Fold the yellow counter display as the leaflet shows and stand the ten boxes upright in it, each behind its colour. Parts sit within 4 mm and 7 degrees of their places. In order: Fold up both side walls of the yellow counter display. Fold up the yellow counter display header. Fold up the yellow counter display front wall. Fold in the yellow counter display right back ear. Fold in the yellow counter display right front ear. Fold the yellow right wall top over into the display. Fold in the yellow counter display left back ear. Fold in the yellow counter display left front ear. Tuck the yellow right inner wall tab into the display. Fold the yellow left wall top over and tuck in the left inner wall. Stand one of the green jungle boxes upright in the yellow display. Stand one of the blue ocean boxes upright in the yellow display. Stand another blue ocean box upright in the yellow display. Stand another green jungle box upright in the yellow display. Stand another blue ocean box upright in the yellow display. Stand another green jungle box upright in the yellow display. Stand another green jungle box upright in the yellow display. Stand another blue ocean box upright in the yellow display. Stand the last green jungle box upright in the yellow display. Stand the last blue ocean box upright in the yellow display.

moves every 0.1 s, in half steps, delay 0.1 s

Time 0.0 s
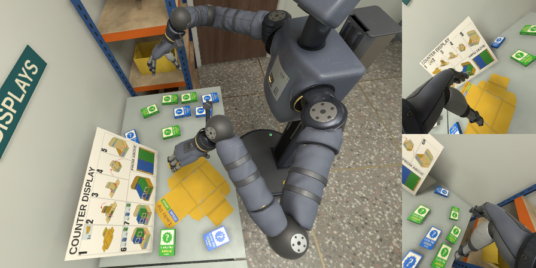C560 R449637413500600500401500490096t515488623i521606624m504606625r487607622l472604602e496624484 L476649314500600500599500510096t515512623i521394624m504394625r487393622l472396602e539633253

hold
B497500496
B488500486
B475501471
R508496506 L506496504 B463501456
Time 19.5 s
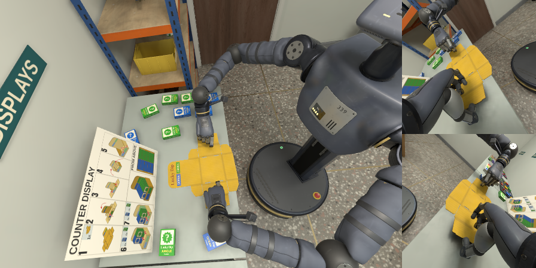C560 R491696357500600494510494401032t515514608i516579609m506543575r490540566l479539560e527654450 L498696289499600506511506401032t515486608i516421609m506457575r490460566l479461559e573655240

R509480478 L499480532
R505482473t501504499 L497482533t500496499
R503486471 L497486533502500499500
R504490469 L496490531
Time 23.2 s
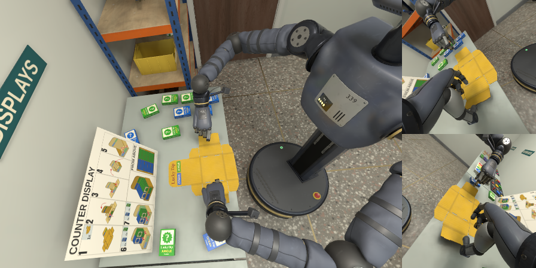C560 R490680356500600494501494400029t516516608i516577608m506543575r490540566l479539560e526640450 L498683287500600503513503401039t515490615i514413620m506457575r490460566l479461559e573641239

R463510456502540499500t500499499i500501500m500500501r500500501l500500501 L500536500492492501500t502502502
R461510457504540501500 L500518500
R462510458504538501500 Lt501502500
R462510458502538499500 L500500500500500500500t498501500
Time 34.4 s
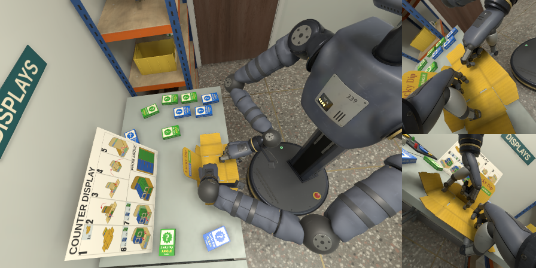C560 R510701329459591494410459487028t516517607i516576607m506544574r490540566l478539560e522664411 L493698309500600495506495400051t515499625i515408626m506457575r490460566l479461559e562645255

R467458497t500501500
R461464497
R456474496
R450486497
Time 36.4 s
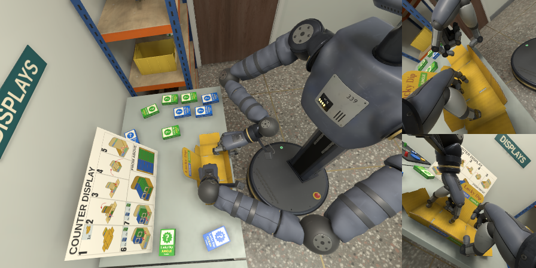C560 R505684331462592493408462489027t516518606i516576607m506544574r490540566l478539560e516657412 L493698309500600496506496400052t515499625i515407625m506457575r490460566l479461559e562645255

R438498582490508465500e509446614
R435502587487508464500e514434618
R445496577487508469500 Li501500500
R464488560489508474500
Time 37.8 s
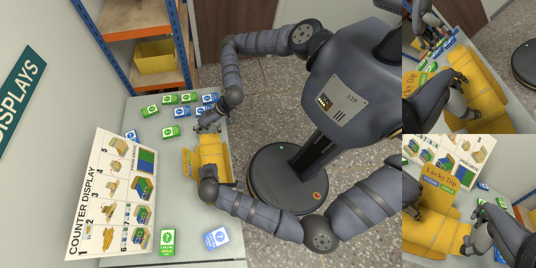C560 R489681356496598483400496501027t517518606i516577608m506543575r490540566l478539560e521639445 L493698309500600496506496400051t515499625i515408625m506457575r490460566l479461559e562645255

Rt549554483i507556492m497581544r494551554l492523541
Rt527563469i508546484m499603516r493595533l481563538
Rt498556468i508523488m500580488r493596498l480582511
Rt489535477i505508493r498560477l486563487 Li501500500
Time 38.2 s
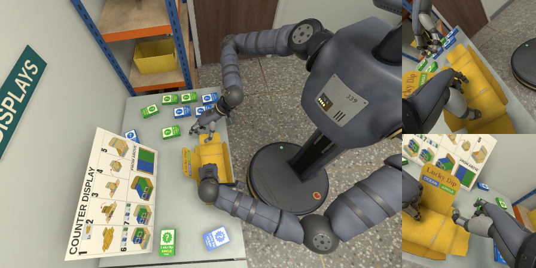C560 R489681356496598483400496501040t572567596i522633606m503613626r484584621l473558600e521639445 L493698309500600496506496400051t515499625i515408625m506457575r490460566l479461559e562645255

Rt491514490i501499502m500508493l495526484
Rt497495505i494478517m500480512r501496503l500504496
Rt493478514i491446528m500432515r503451521l502481511
Rt481464514i492420522m501403483r506409502l512440511
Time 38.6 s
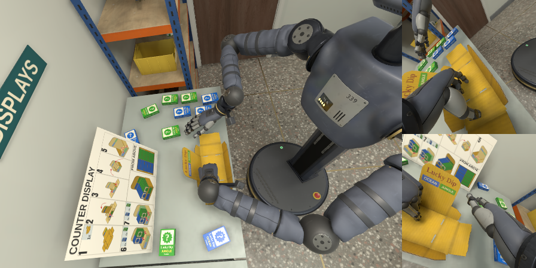C560 R489681356496598483400496501027t562601574i525639601m504647608r482643599l458620589e521639445 L493698309500600496506496400051t515499625i515408625m506457575r490460566l479461559e562645255

Rt468456503i497432508m502420456r507409464l518423482
Rt469465495i501456497m502461452r505445451l515440463
Rt478477493i501484497l510476461
Rt489489495i500498499l504497481
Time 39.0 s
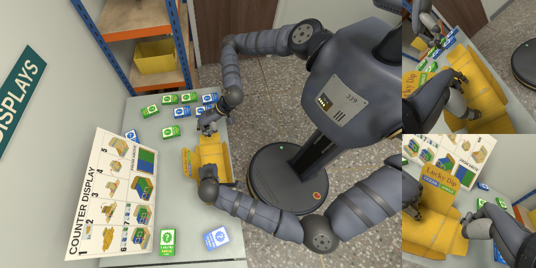C560 R489681356496598483400496501000t533556586i517551626m506545583r490541581l474542580e521639445 L493698309500600496506496400052t515499625i515408625m506457575r490460566l479461559e562645255

Ri500502501r500500494
R486504496499500498500t496498497i500499500r500500495l500500497
R463508492499498492500t499500498 Li501501501
R433514486501498485500
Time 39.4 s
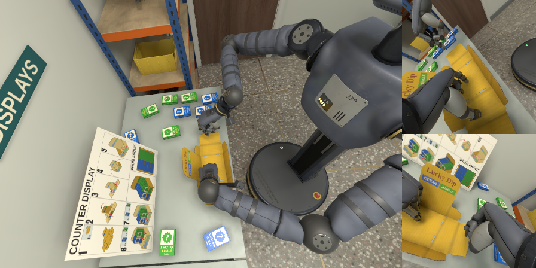C560 R489681355497598483400497501000t522544582i517548625m506543575r490540568l478539561e521639445 L493698309500600495506495400052t515499625i515408625m506457575r490460566l479461559e562645255

R408520480501498478500t499500499
R410534475499498479500e472502457
R438552475498498484500 Li501500500
R480556480500500489500
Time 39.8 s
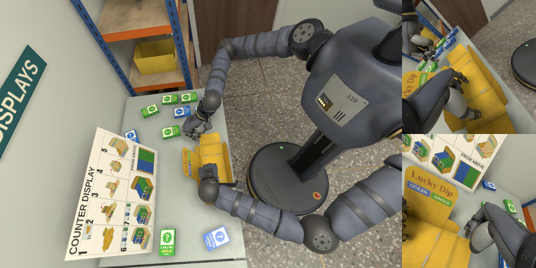C560 R473686351510598483401510499000t521544581i517547624m506543575r490540566l478539559e516639438 L493698309500600496506496400051t515499625i515408626m506457575r490460566l479461559e562645255

R520546484
R545526488498500505500
R558504490495500515500
R557492486494502524500
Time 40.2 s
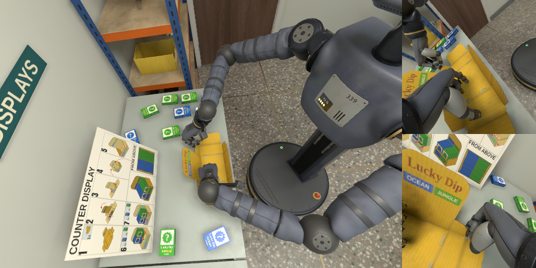C560 R473695348515597483401515499000t521544581i517547624m506543575r490540566l478539559e516643434 L493698309500600496506496400051t515499625i515408626m506457575r490460566l479461559e562645255

R546492481492504532500
R536496475491506535500
R527500469489508536500
R517504464489510536500e512542468
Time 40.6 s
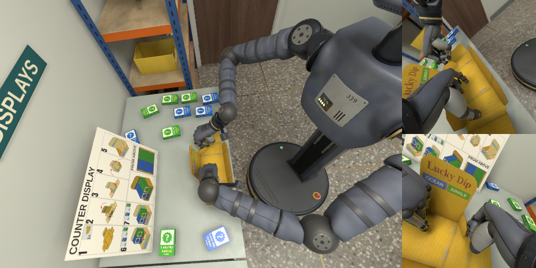C560 R484693344492597477400492501000t521544581i517548625m506543575r490540566l478539559e520648436 L493698309500600496506496400051t515499625i515408625m506457575r490460566l479461559e562645255

R509506465492512537500e511542460
R498512465492512537500e514542457
R489518464489512536500e516542456
R486518467491510533500
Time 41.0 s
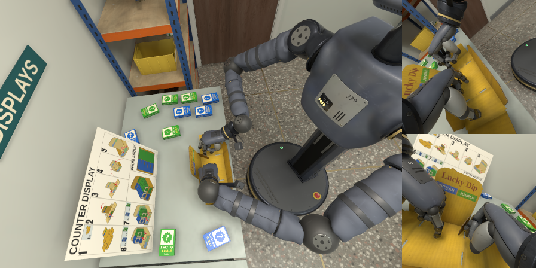C560 R485694336465590472406467510000t521544581i517547624m506543575r490540566l478539559e523657428 L493698309500600496506496400051t515499625i515408625m506457575r490460566l479461559e562645255

R486516473492508526500
R488512483495504517500
R493506492498502507500
R501500504501500497500
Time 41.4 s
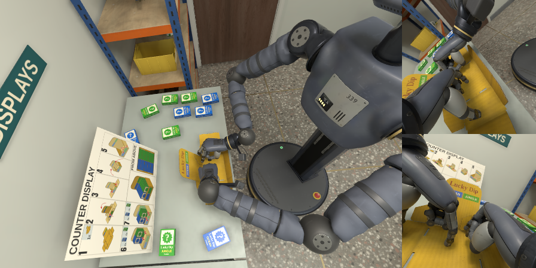C560 R482697330447580470415451518000t521544581i517547624m506543575r490540566l478539559e526664421 L493698309500600496506496400051t515499625i515408625m506457575r490460566l479461559e562645255

R507492513504496488500
R511488524507494478500
R513484531508492469500
R511484536509488465500e482456545
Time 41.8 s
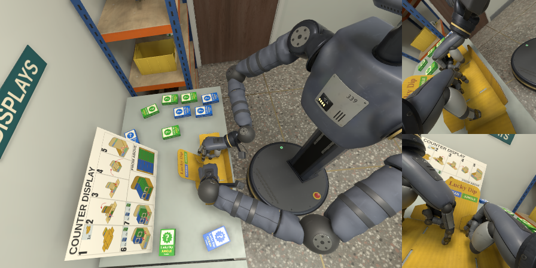C560 R483696332452583471412455516000t521544581i517547624m506543575r490540566l478539559e525662424 L493698309500600496506496400052t515499625i515408625m506457575r490460566l479461559e562645255

R501486540510488462500 Li501500500
R503490545511488464500 Li501500500
R514492552514488467500 Li500499500
R540494558515490476500 Li500499500
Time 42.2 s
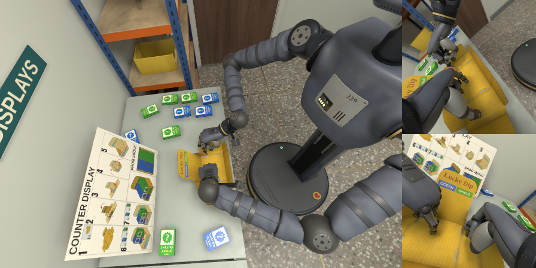C560 R485694340477594474403477506000t521544581i517547624m506543575r490540566l478539559e522652434 L493698309500600496506496400051t515499625i515408625m506457575r490460566l479461559e562645255

R568496561512494485500 Li500500501
R588502556509498495500e525484546 Li501500500
R595504547e527492539 Li501500500
R588508528e523508522
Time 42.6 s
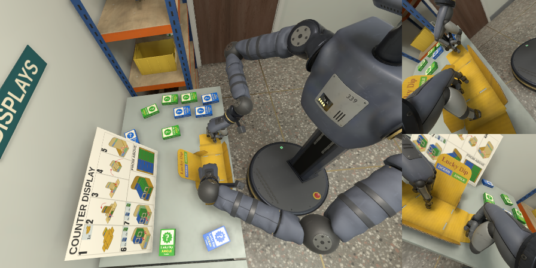C560 R497693353492598482400492499000t521544581i517547624m506543575r490540566l478539559e525646444 L493698309500600496506496400051t515499625i515408626m506457575r490460566l479461559e562645255

R574516505500500500500
R550518480499500504500
R525514457500500511500
R493506456500500513500
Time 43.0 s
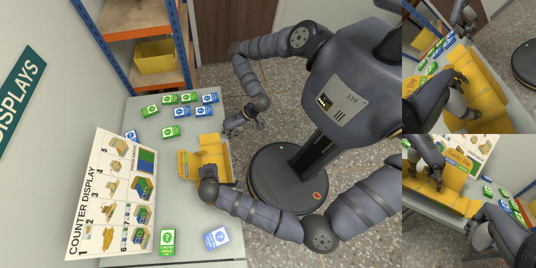C560 R515695357491598482400491499000t521544581i517547624m506543575r490540566l478539559e529651445 L493698309500600495506495400051t515499625i515408625m506457575r490460566l479461559e562645255

R457496475
R432490488500500500500
R421492486496500495500e475470501
R432494469492500490500
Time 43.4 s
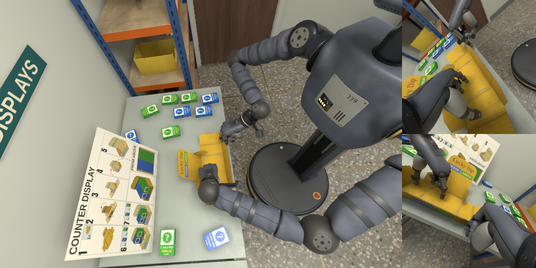C560 R508695350485597483401485499000t521544581i517547624m506543575r490540566l478539559e527654439 L493698309500600495506496400052t515499625i515407625m506457575r490460566l479461559e562645255

R453496451489504481500
R479500442491508474500
R504502446494510470500
R522508454499510473500i500502501
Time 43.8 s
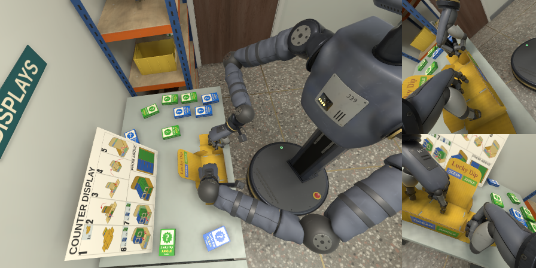C560 R499694341497597477400498502000t521544581i517547624m506543575r490540566l478539559e522653433 L493698309500600495506495400052t515499625i515408625m506457575r490460566l479461559e562645255

R530518460501508478500i500501500
R526520472504506486500 Li500500501
R512512487
R496498506501500502500i500499500e494492506
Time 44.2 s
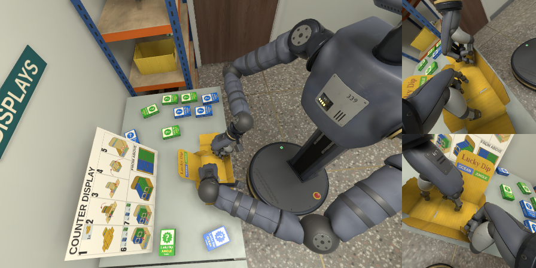C560 R504696332511596476401514508000t521544581i517548624m506543575r490540566l478539559e521658422 L493698309500600496506496400052t515499625i515408625m506457575r490460566l479461559e562645255

R480486522497496510500
R475480537498492518500i500499500 Li501500500
R478480550501490525500
R475480560498488524500 Li501500499
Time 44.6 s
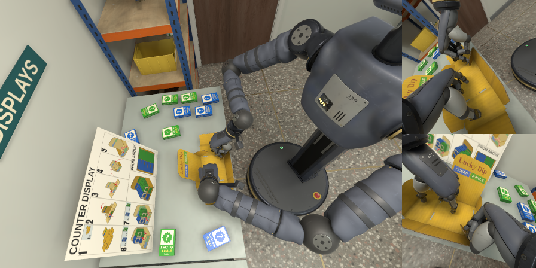C560 R501694336506597476400507506000t521544581i517548624m506543575r490540566l478539559e521655427 L493698309500600496506496400051t515499625i515408626m506457575r490460566l479461559e562645255

R463478568492486513500
R459482576484486503500
R468490584476484498500e549406619
R478498586471484497500e557392613
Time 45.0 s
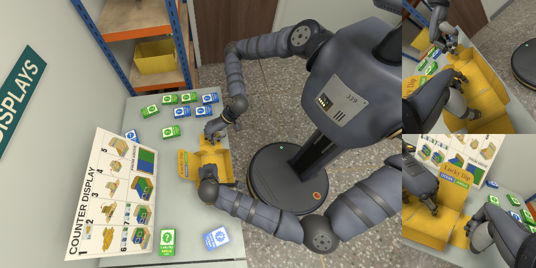C560 R495690348497596473400496497000t521544581i517547624m506543575r490540566l478539559e526644446 L493698309500600496506496400052t515499625i515407625m506457575r490460566l479461559e562645255

R484502586469484496500
R490514567473488497500
R494530538480492497500
R498534511487496498500
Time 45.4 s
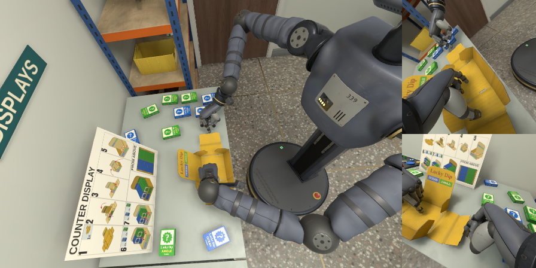C560 R491690365503589454401497487000t521544581i517547624m506543575r490540566l478539559e537624466 L493698309500600495506495400051t515499625i515408625m506457575r490460566l479461559e562645255

R499520503
R499506498 Li500500501
hold
hold
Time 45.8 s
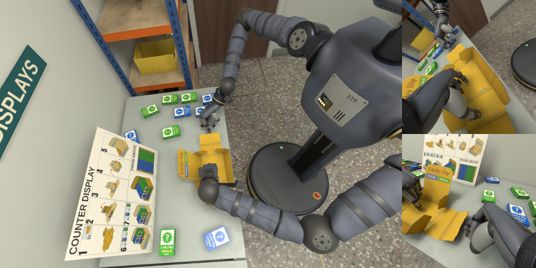C560 R491695368505585447401496485000t521544581i517547624m506543575r490540566l478539559e539624467 L493698309500600495506495400051t515499625i515408625m506457575r490460566l479461559e562645255

hold
hold
R501516485
R502528470499500498500 Li501500500
R504522456
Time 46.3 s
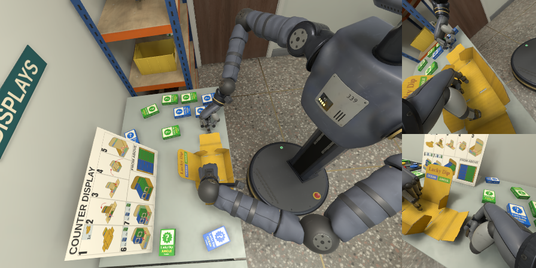C560 R491696367505585447401496485000t521544581i517547624m506543575r490540566l478539559e538625466 L493698309500600496506496400051t515499625i515408626m506457575r490460566l479461559e562645255

R503508448i500501500
R504500441503500501500
R504496441504500501500 Li501499500
R503486444511500500500
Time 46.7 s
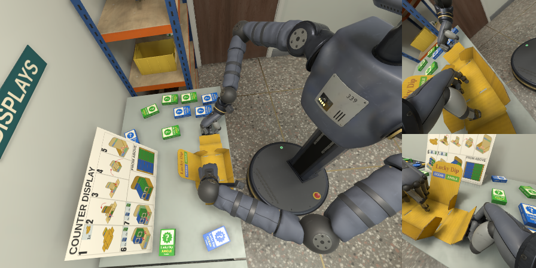C560 R492699357505585447401497485000t521544581i518546624m506543575r490540566l478539559e535635460 L493698309500600496506496400051t515499625i515408625m506457575r490460566l479461559e562645255

R504480441516500503500i500502501
R505476443516500503500i499503501 Li500494500
R506476451513500502500 Li500493500
R504484469i499504501 Li500492500
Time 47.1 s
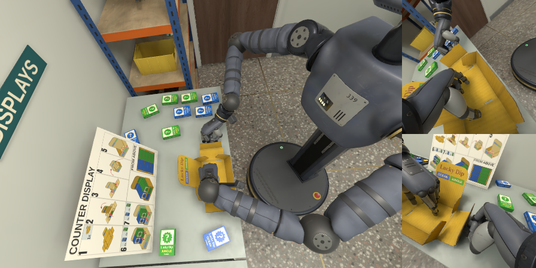C560 R492695348504589455401496485000t521543581i518544623m506543575r490540566l478539559e529643451 L493698309500600495506495400049t515499625i516412626m506457575r490460566l479461559e562645255

R501498491i499504501e490498491 Li500493499
R496512518493500498500i499504501
R493518545489498498500i499505502
R493514564492496496500 Li500500499
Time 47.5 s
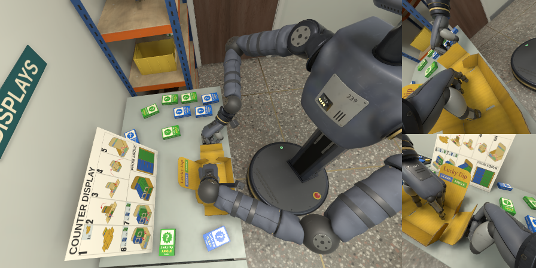C560 R493693344504590457401497485000t521543581i518545624m506543575r490540566l478539559e527643449 L493698309500600496506496400053t515499625i515404625m506457575r490460566l479461559e563645255

R493502570501492496500i500503501 Li500501500
R493488558514488497500i500501500 Li500502500
R493478541528484501500i500499500 Li500503501
R495468527534482501500i500501500
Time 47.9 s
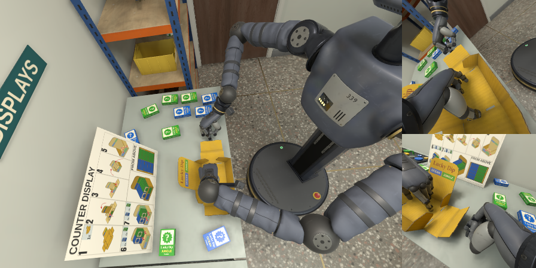C560 R492694357508590458402499480000t521544581i518547624m506543575r490540566l478539559e532632459 L493698309500600495506495400053t515499625i515404625m506457575r490460566l479461559e563645255

R495462523532482501500 Li500503501
R496468518526484501500 Li500504501
R496478514519488500500i500499500 Li500505501
R498488505510492499500i500498499
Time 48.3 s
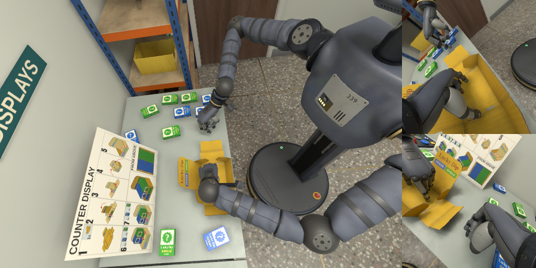C560 R491687364510598480405504468000t521544581i518548624m506543575r490540566l478539559e529627459 L493698309500600496506496400053t515499625i515405625m506457575r490460566l479461559e562645255

Ri500499500 Li501505501
R498500501i500501500 Li501505500
Ri500501500 Li501506500
Ri500501500
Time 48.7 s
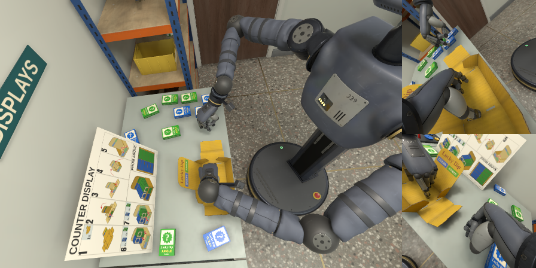C560 R491686365512598485407506465000t521544581i517548625m506543575r490540566l478539559e528626459 L493698310500600496506496400053t515499625i515406625m506457575r490460566l479461559e562645255

Ri500502501 Li501506501
Ri500502501 Li501507501
hold
R499502498i499501500
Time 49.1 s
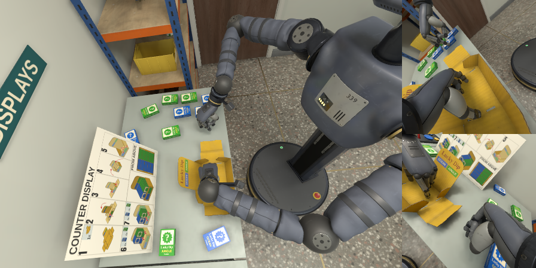C560 R491686365512598485407506465000t521544581i518546624m506543575r490540566l478539559e529626459 L493698310500600496506496400052t515499625i515406625m506457575r490460566l479461559e562645255

R501502497 Li501508501
hold
hold
hold
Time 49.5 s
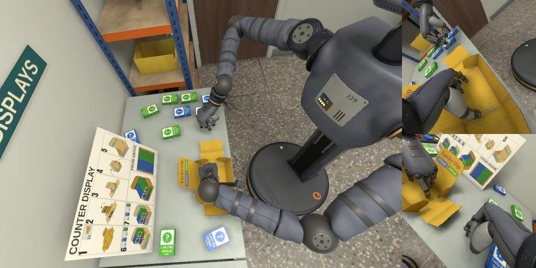C560 R491686365512598485407506465000t521544581i518546624m506543575r490540566l478539559e528626459 L493698310500600496506496400052t515499625i515406625m506457575r490460566l479461559e562645255

R500502500494504500500i500502501 L502508499i500509502
R499504504485508499500 L501508504
R501508508477512500500 L500508511
R501510508470514500500 L498510518
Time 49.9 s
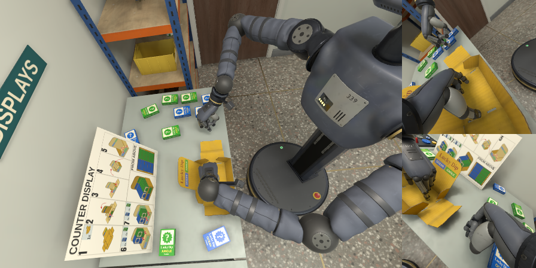C560 R491686365511597480406504467000t521544581i518547624m506543575r490540566l478539559e530625460 L493698311500600496506496400051t515499625i515409626m506457575r490460566l479461559e562645255

R501512510467516497500 L498512524i501503500
R500512511467516497500 L499512526i500498500
R500512511467516497500 L499512528i500492500
R501512510468516499500 L499512526i500489499
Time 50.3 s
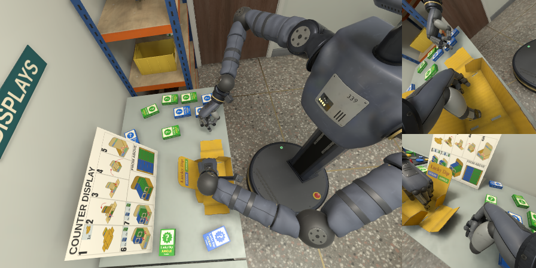C560 R492688366508589455402498479000t521544581i518547624m506543575r490540566l478539559e536622465 L493698316500600495506495400046t515499625i516419626m506457575r490460566l479461559e561645258

R501510508474514499500 L500512519i500489499
R502508506480510499500 L500512513i500489499
R501504502 Li500492499
R500502500496502499500 Li500494499
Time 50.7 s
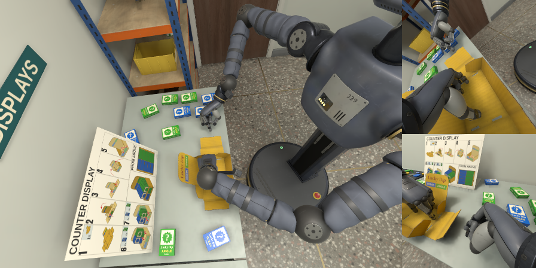C560 R492690367505579439401496488000t521544581i518547624m506543575r490540566l478539559e540621468 L492698320500600495506495400052t515499625i515407626m506457575r490460566l479461559e559645261

hold
Li501500500
Li500501500
Li500502500
L501506497i500503501
R500502500 L502492489i501504501
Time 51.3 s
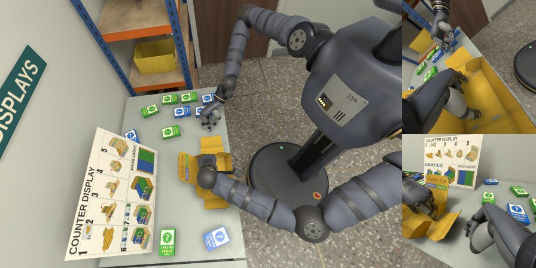C560 R492690367504579439401496488000t521544581i518547624m506543575r490540566l478539559e540621468 L492698320500600495506495400053t515499625i515404624m506457575r490460566l479461559e559646261

R499502498 L503478471497502499500
R503502480 L503478442498506501500
R508506463497500499500 L505492420498508501500i500501500
R506526464491500499500 L505516437
